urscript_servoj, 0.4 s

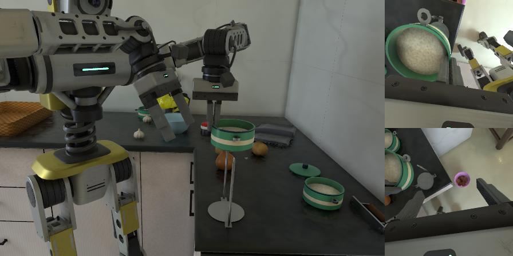R joints 106 20 -89 113 80 -78 68, 421 31 294, 44 23 -87, 47 -88 0, 110. L joints 117 48 -106 115 108 -86 21, 386 178 257, 0 0 -100, -69 -73 0, 4. Torso joints 482. Base. Camera 857 -356 478, -68 67 -31, 69 72 3
servoj([1.8585, 0.3494, -1.5479, 1.9643, 1.3893, -1.3659, 1.1790]) # right
rq_move(0) # right
servoj([2.0406, 0.8330, -1.8540, 2.0100, 1.8814, -1.5017, 0.3646]) # left
rq_move(246) # left
set_torso([0.482])
set_base([0.000, 0.000, 0.0000])

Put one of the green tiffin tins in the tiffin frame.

servoj([1.9444, 0.8340, -1.9002, 2.0478, 1.7608, -1.4105, 0.4098]) # left
rq_move(255) # left
set_base([0.000, 0.000, -0.0001])
